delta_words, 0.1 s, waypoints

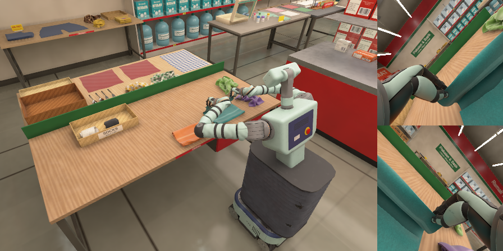R 340 969 1527, -25 91 34, -53 -42 74, 1, tips 13 30 105, 18 42 105, 4 45 107. L 156 968 1396, -24 91 35, 53 42 -74, 0, tips 12 -30 105, 17 -42 105, 3 -44 106. Base. Camera 1814, 0 64 77, 100 0 0

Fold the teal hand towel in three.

R right 40 down 30 near 50 tipaway 1 close 1t505534482i496477488m501485491 L right 40 down 30 near 50 tipaway 1 tipleft 1 close 1t505467483i498522488m502513492 B500500500
